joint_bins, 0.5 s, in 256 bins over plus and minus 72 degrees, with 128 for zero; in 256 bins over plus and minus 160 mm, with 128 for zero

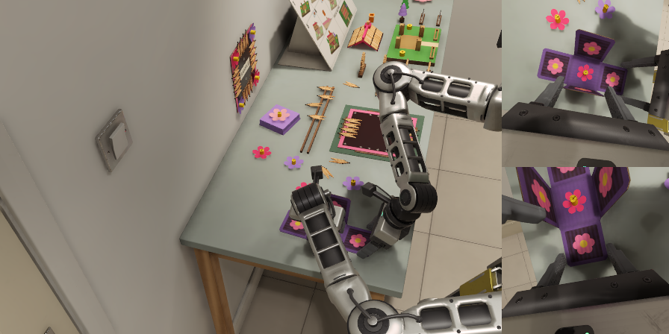R joints 88 25 -115 130 -131 86 124, 353 -86 15, 44 -9 -89, -20 -98 0, 76. L joints 76 14 -80 81 -87 72 -39, 458 -69 80, -9 -46 -88, -98 19 0, 77. Torso joints 381. Base. Camera 381 715 1056, 20 -68 -70, -97 -21 -8

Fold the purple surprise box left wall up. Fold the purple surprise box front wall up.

128 128 128 128 128 128 128 169 122 116 125 118 123 119 128 169 128 128 128 128
